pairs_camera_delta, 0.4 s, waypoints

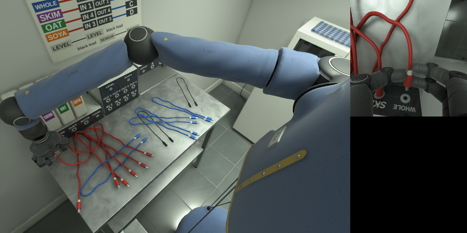R -530 174 900, -16 54 83, -63 59 -50, 8, tips 0 -15 157, 15 14 159, -15 16 160. Base. Camera 898, 10 -63 -77

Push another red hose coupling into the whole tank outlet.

position x=-15 y=-5 z=+13 rotation rx=-1.3 ry=+1.3 rz=-1.5 grip=-8 thumb thumb_x=+0 thumb_y=+8 thumb_z=-5 index index_x=+0 index_y=-8 index_z=-4 middle middle_x=+0 middle_y=-8 middle_z=-4 | base forward=+0 left=+0 turn_left=+0.0
